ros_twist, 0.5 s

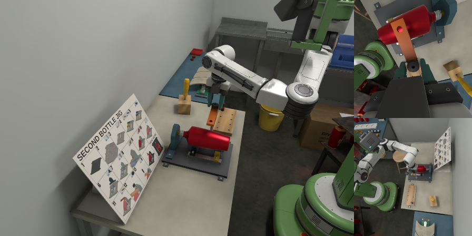R 686 175 222, 0 0 -100, 99 -14 0, 39. Base. Camera 589 1135 797, 22 -79 -57, -95 -30 4

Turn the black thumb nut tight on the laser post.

twist: {linear: {x: 0.001, y: 0.001, z: 0.001}, angular: {x: 0.00, y: 0.00, z: 0.64}}
gripper: {position: 0.000}
cmd_vel: {linear: {x: 0.000, y: 0.000}, angular: {z: 0.000}}
